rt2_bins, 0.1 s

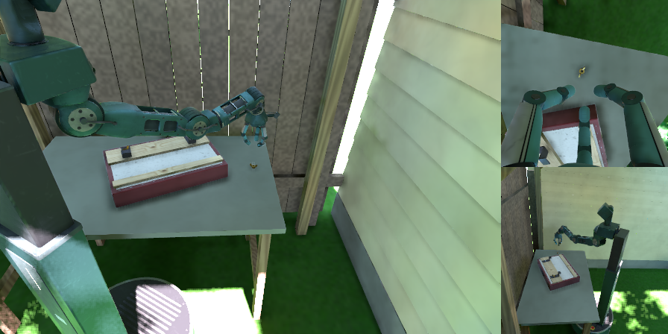R 682 -216 151, 0 0 -100, -98 -21 0, 36, tips 0 -26 153, 23 13 152, -23 13 152. Base. Camera -319 -678 819, 73 35 -59, 46 -89 5

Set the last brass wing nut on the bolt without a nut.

0 128 128 120 128 128 128 193 128 128 128 128 128 128 128 128 128 128 128 128
